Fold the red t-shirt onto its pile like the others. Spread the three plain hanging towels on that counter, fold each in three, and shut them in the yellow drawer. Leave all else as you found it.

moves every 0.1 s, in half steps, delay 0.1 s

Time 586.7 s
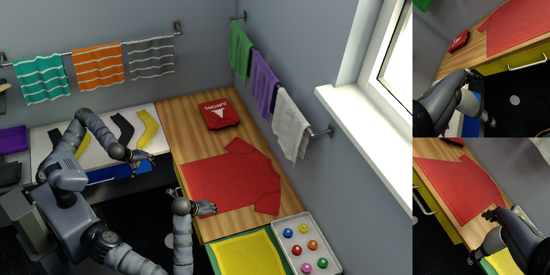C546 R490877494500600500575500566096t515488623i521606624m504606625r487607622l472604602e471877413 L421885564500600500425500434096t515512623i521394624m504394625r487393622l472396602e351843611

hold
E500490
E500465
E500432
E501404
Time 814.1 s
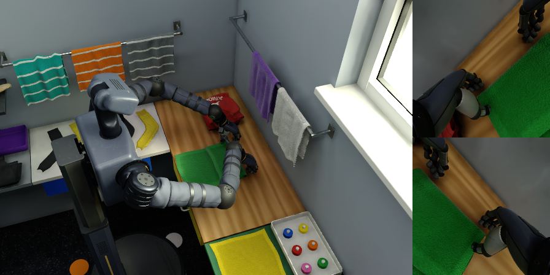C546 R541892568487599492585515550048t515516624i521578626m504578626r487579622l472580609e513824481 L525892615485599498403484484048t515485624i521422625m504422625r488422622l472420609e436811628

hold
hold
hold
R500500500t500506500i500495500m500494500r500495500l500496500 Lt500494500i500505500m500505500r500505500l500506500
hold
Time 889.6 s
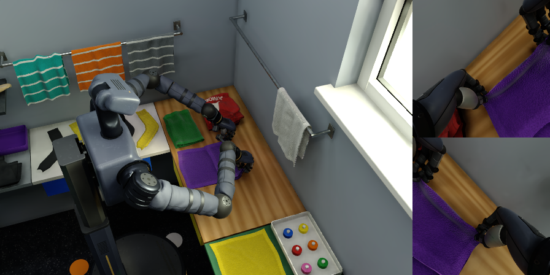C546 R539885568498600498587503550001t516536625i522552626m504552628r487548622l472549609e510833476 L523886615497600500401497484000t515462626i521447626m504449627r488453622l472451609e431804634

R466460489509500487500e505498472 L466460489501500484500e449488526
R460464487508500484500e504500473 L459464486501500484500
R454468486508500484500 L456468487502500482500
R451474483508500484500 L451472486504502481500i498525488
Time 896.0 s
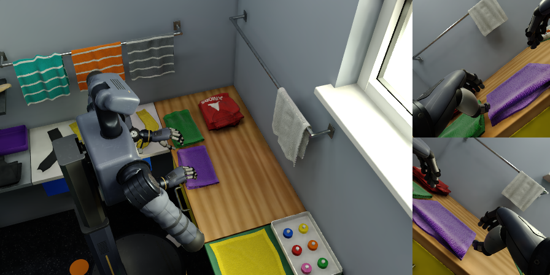C546 R477876546555576535564435541036t515521624i521573626m504573625r487573622l472575609e484858455 L462876596565576507424565494036t515479625i521427625m504428626r488427621l472425609e367809639

R561464481501500498500e544462467 L554464491499502497500
R560468483e539464468 L552466492
R551474486501500498500e529470471 L544472492
R530484491e517482482 L525484495501500498500
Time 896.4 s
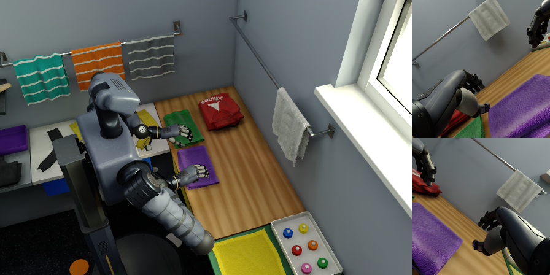C546 R491868542556575535563434541036t515521624i521573626m504573625r487573622l472575609e493850447 L474868594566575505425566494036t515479625i521427625m504428626r488427621l472425609e372812640

L507494497
hold
hold
hold
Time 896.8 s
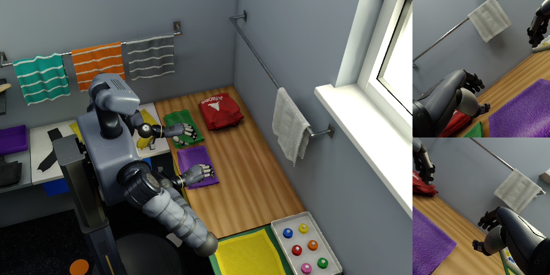C546 R495866541556574536563433540036t515521624i521573626m504573625r487573622l472575609e496847445 L477866593567574506426567495036t515479625i521427625m504428626r488427621l472425609e374813640

hold
L500502500
L502502501
hold
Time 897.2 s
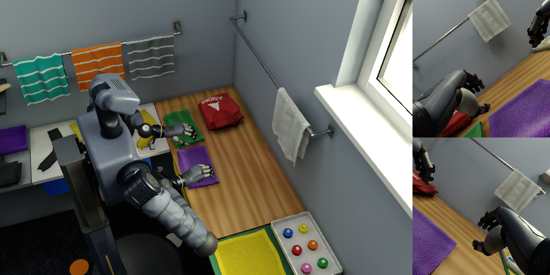C546 R495866541557574535563433540036t515521624i521573626m504573625r487573622l472575609e496848445 L477866593567574506426567494036t515479625i521427625m504428626r488427621l472425609e374813640

hold
hold
B500500495
B500500481
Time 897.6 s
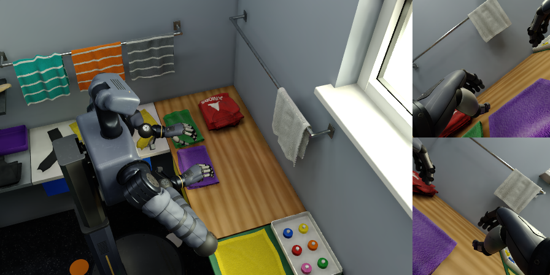C546 R495866541557574535563433540036t515521624i521573626m504573625r487573622l472575609e496848445 L477866593567574505426567495036t515479625i521427625m504428626r488427621l472425609e374813640

L501500498 B500500462
R502500497 B500500449
B500500447
B500500455
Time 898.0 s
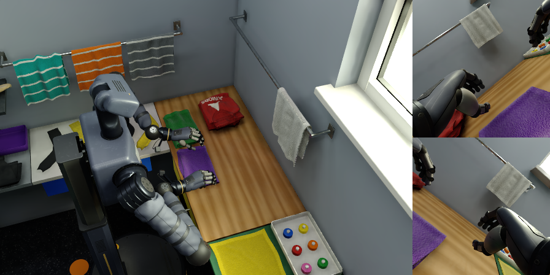C546 R498866529560575528567433533036t515521624i521573626m504573625r487573622l472575609e489848436 L488867583567574497426567503036t515479625i521427625m504428626r488427621l472425609e388813642

B500500471
hold
R498498504
hold
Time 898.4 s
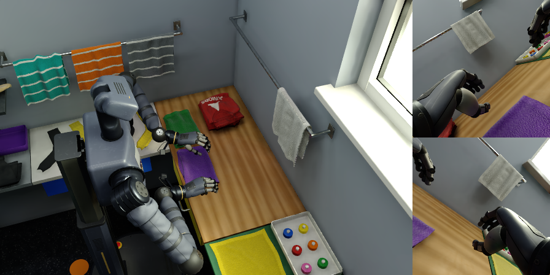C546 R500866522562574524569433528036t515521624i521573626m504573625r487573622l472575609e482847428 L493867577567574493426567509036t515479625i521427625m504428626r488427621l472425609e401813642

R500500500
hold
hold
hold
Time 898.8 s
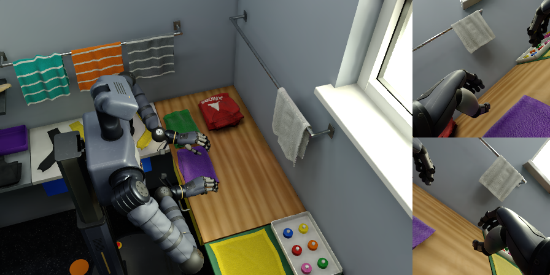C546 R500866522562574524569433528036t515521624i521573626m504573625r487573622l472575609e482848428 L493866577567574493426567509036t515479625i521427625m504428626r488427621l472425609e400813642

R513490499502500494500t500494500i500506500m500506500r500506500l500506500 L510492498501498494500t500505500i500495500m500495500r500494500l500495500
R529482497503500488500t500488500i500512500m500512500r500512500l500511500 L522482494501498487500t500512500i500488500m500488500r500488500l500488500
R541476496504498485500 L533474490502496486500
R545472496505498483500 L538470488503496482500
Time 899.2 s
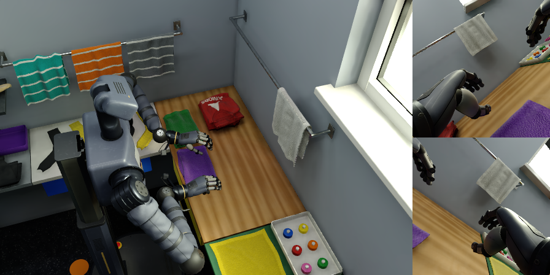C546 R504863522566570525565429527053t515513624i521581626m504581625r487581622l472584609e483846427 L496864576571570494430571508052t515487625i521419626m504419626r487419622l472416609e402815642

R550468495506500481500l500502500e521474487 L542468488504494480500
R554464495507500479500e523470486 L544464489503494477500
R559464495508498477500 L549462488504494476500
R561464496508498475500 L549464488504494476500
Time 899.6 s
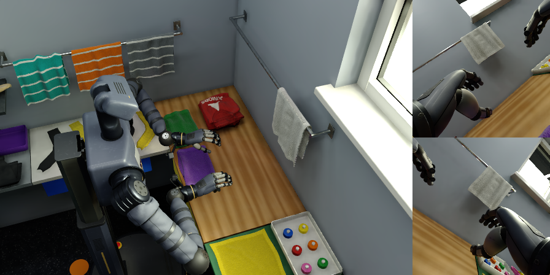C546 R516856521576558529553419524060t515509624i521584626m504585625r487585622l472587609e488841424 L506856574582558499442581508060t515491625i521416625m504416626r487416621l472413609e408821639

R561464496508498477500 L547464487504494476500
R556464496508498477500 L545464487504494476500
R552468496507500479500e516476494 L542466488503496477500e541520481
R547472496506500481500 L540470489502496479500
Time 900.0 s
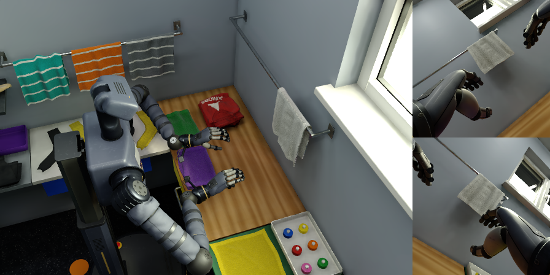C546 R529847521585542533537409519060t515509624i521584626m504585625r487585622l472587609e490835421 L517847571591542504458590508060t515491625i521416625m504416626r487416621l472413609e416827635

R543474497504498485500 L534476493503496484500
R534480497503498488500 L527480494501496487500
R516488498503500493500 L515488496501498492500
R504496500
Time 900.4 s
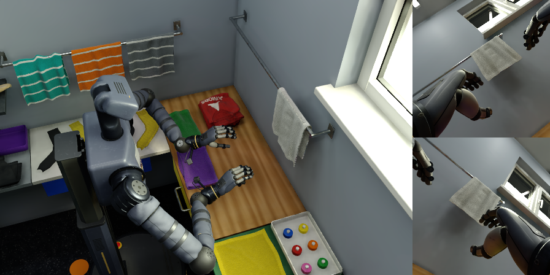C546 R538842520588532535527405517060t515509624i521584626m504585625r487585622l472587609e493832420 L524842570595531507468595508060t515491625i521416625m504416626r487416621l472413609e423831631

hold
hold
hold
hold
R498498499e504504500 L500498500e500504504
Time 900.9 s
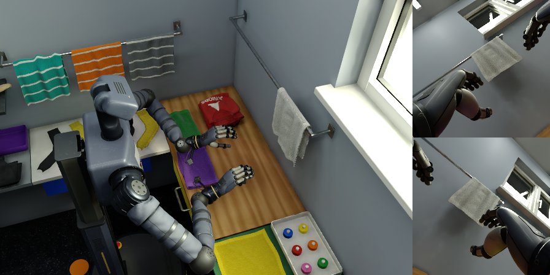C546 R538842520588531535527405516060t515509624i521584626m504585625r487585622l472587609e493832420 L524842570595530507469595509060t515491625i521416625m504416626r487416621l472413609e424831631

Re505510498 Le501510507
Re506516496 Le501516507
Re506518496 Le501518507
Re506520496 Le501520507
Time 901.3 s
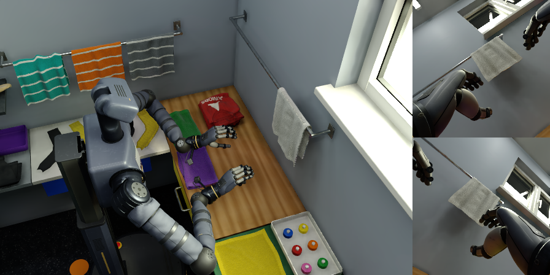C546 R538841520588531535527405516060t515509624i521584626m504585625r487585622l472587609e494834420 L524842570595531507469595509060t515491625i521416625m504416626r487416621l472413609e424833632

Re506522496 Le501524507
R500498500e508524497 Le501526507
Re508526497 Le503524508
Re508526497 Le503524508
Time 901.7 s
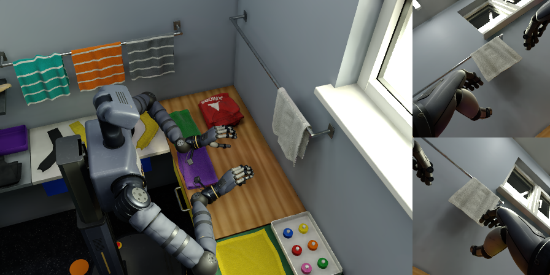C546 R538841520588531535527405516060t515509624i521584626m504585625r487585622l472587609e495839419 L524842570595531507469595509060t515491625i521416625m504416626r487416621l472413609e424838634

Re508524497 Le503524508
Re507522499 Le504522506
R500500500e506520501 L498500499e502520505
Re504516500 Le503516503
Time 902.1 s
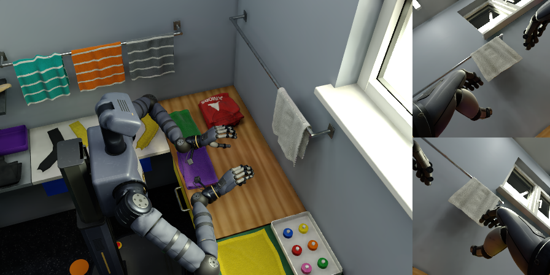C546 R538841520588531535527405516060t515509624i521584626m504585625r487585622l472587609e497844418 L524841570595531507469595509060t515491625i521416625m504416626r487416621l472413609e425843635

R500500500e504512500 Le503512503
Re502510501 L500500500
hold
hold
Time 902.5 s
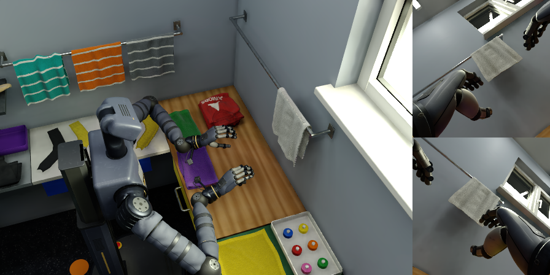C546 R538841520588531535527405516060t515509624i521584626m504585625r487585622l472587609e498847418 L524841570595531507469595509060t515491625i521416625m504416626r487416621l472413609e426846636

R509496499501502494500 L509496499502500494500
R518492499504504486500 L519492497503502488500
R526490500505504483500 L527488494505504483500
R530486502504504480500 L531486494507504479500
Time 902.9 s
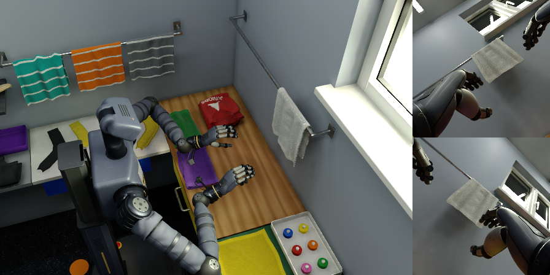C546 R540840520590526534522404515060t515509624i521584626m504585625r487585622l472587609e498847419 L526840569596526507473596510060t515491625i521416625m504416626r487416621l472413609e427847635

R532482501506504476500 L535482495506502476500
R535480500507506475500e511498516 L537480494507502475500
R541480500507506473500e513496521 L540480493507504473500
R543480501507506473500 L544480495507506473500
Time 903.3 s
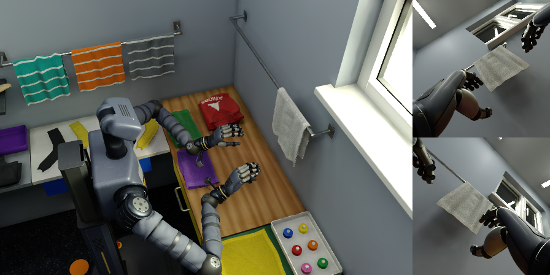C546 R548836520595509531506401510060t515509624i521584626m504585625r487585622l472587609e499848422 L534836568599508506491598516060t515491625i521416625m504416626r487416621l472413609e432850631

R544480499507506473500 L544478495509504473500
R541478500507506473500 L543478492509504473500
R539478500507506473500 L543480492507504473500
R539480500507506475500 L539482495507504475500
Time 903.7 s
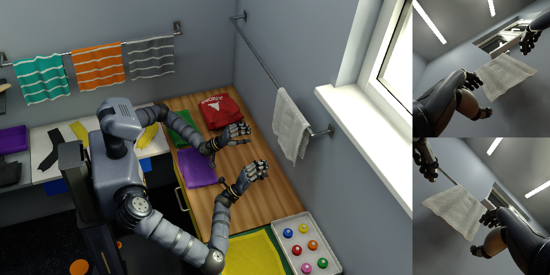C546 R557830520595486527485401504060t515509624i521584626m504585625r487585622l472587609e502848427 L544830567599487502512597522060t515491625i521416625m504416626r487416621l472413609e441851626

R537482501506506476500 L535482495508504477500
R532484501505506478500 L533484495507504479500
R528486501505504483500 L528484495506502481500
R523488501504504486500 L523488497504502486500
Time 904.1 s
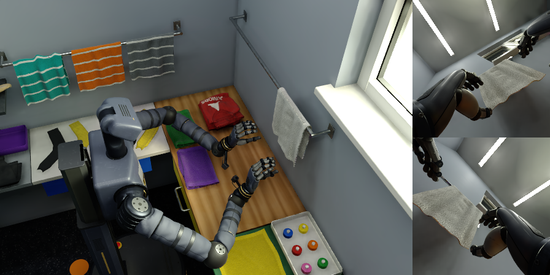C546 R565825520592467521467406501060t515509624i521584626m504585625r487585622l472587609e504848434 L552825565595469498530591527060t515491625i521416625m504416626r487416621l472413609e450850620

R512492498503502493500 L512494498501502492500
hold
R498500499500500500500 L498498499
hold
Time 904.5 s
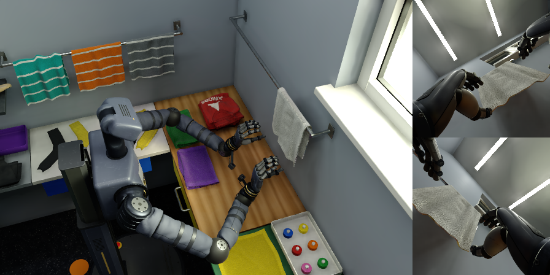C546 R568823520590461520460408499060t515509624i521584626m504585625r487585622l472587609e506847438 L555824565593462496537588528060t515491625i521416625m504416626r487416621l472413609e454849617

hold
hold
R517502507 L515500504
R532504512e511492529 L533500510
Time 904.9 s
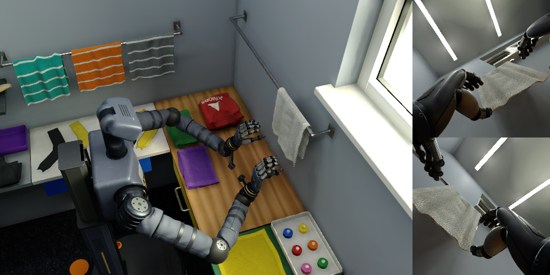C546 R568824520590461519460408499060t515509624i521584626m504585625r487585622l472587609e506847438 L555823565593462496537589528060t515491625i521416625m504416626r487416621l472413609e454849617

R542506514 L544500515502498501500
R546504515 L546500515
R539502515 L540496513
R532498512 L531494509
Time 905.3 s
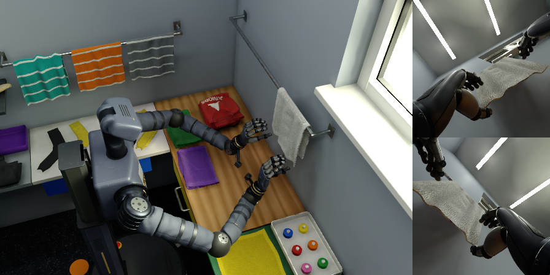C546 R577825523590461520460408499060t515509624i521584626m504585625r487585622l472587609e508846445 L564823567593463497537588529060t515491625i521416625m504416626r487416621l472413609e459847613

R525496508501500498500 L525492508
R521492507 L521490507499500497500
R514492504 L513492506
R507492503 L507492503
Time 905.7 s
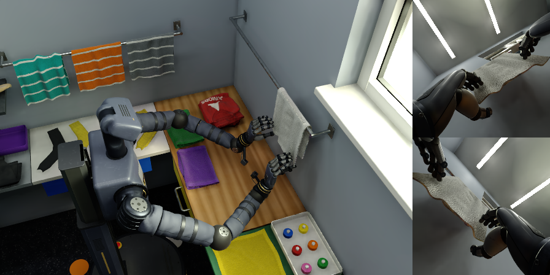C546 R583824525590460520459409499060t515509624i521584626m504585625r487585622l472587609e508845451 L570822569592462497538588529060t515491625i521416625m504416626r487416621l472413609e464846609

R502496501501502498500 L504494502500500500500
R500498500 L500498500
R500500500500500500500
hold
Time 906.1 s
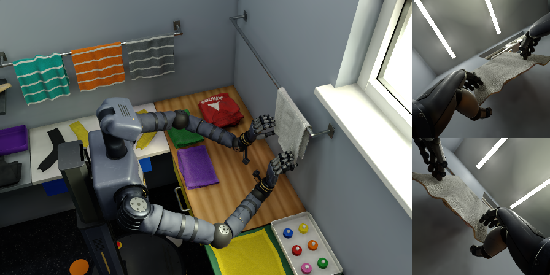C546 R584823525589459519459409499060t515509624i521584626m504585625r487585622l472587609e509845452 L571821570592461496538588529060t515491625i521416625m504416626r487416621l472413609e464845609

hold
Rt500504500i500498500m500498500r500497500l500497500 Lt500496500i500502500m500503500r500503500l500503500
Rt500506500i500495500m500495500r500495500l500495500 Lt500494500i500505500m500505500r500505500l500506500
Rt500506500m500495500r500495500l500495500 Lm500505500r500505500
Rt500505500i500495500m500495500r500495500l500495500 Lt500496500i500505500m500505500r500505500l500505500
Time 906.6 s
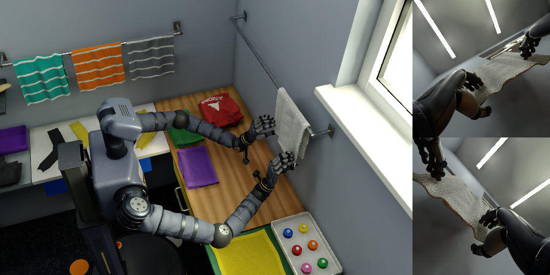C546 R584823525589459519459409499053t515513624i521581626m504581625r487581622l472583609e509845452 L571821570592461497538588529052t515487625i521419625m504419626r488419621l472418609e464845609

Rt500504500i500495500m500495500r500495500l500495500 Lt500496500i500505500m500506500r500505500l500506500
Rt500503500i500495500m500495500r500495500l500495500 Lt500496500i500505500m500506500r500505500l500506500
Rt500503500i500495500m500495500r500495500l500495500 Lt500496500i500505500m500506500r500505500l500505500
Rt500503500i500494500m500495500r500495500l500495500 Lt500496500i500505500m500506500r500505500l500506500
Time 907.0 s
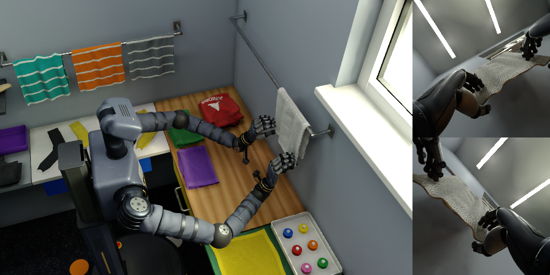C546 R584823525589459519459409499042t515518624i521575626m504575625r487575622l472577609e509845452 L571821570592461497538588529041t515482625i521425626m504427626r488425622l472425609e464845609

Rt500504500i500494500m500495500r500495500l500495500 Lt500495500i500505500m500506500r500505500l500505500
Rt500504500i500494500m500495500r500495500l500495500 Lt500495500i500505500m500506500r500505500l500505500
Rt500504500i500494500m500495500r500495500l500495500 Lt500495500i500505500m500506500r500505500l500505500
Rt500504500i500494500m500495500r500495500l501495500 Lt500495500i500506500m500506500r500505500l500505500
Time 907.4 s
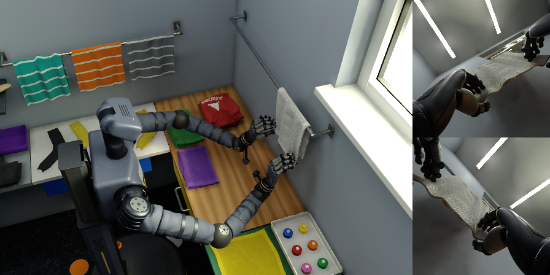C546 R584823525589459519459409499031t515522624i521567626m504569625r487568622l472570609e509845452 L571821570592461497538588529029t515476625i521431626m504434626r488432622l472432609e464845609

Rt500504500i500494500m500495500r500495500l501495500 Lt500494500i500506500m500506500r500505500l501505500
Rt500504500i500494500m500495500r500495500l500495500 Lt500494500i500506500m500506500r500505500l501505500
Rt500504500i500494500m500495500r500495500l500495500 Lt500494500i500506500m500506500r500505500l500505500
Rt499504500i500494500m500495500r500495500l500495500 Lt500494500i500506500m500506500r500505500l500505500
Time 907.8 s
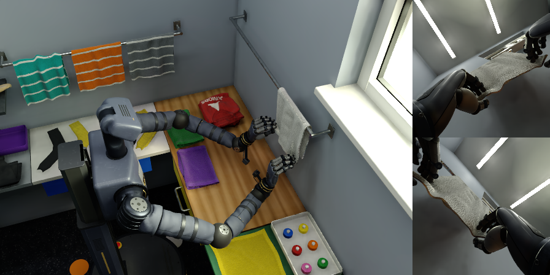C546 R584823525589459519459409499019t516527624i521560626m504562625r487562622l472563609e509845452 L571821570592461497538588529014t515470625i521439626m504442626r488438622l473438609e464845609

Rt499505500i500494500m500495500r500495500l500495500 Lt499494499i500506499m500507499r500505500l500505500
Rt500505500i500493500m500495500r500495500l500495500 Lt499493500i500506500m500507499r500505500l500505500
Rt500505500i500493499m500495500r500495500l500495500 Lt500494500i500505500m500506500r500505500l500505500
Rt500505500i500493498m500495500r500495500l500495500 Lt500495500i500506500m500505500r500505500l500505500
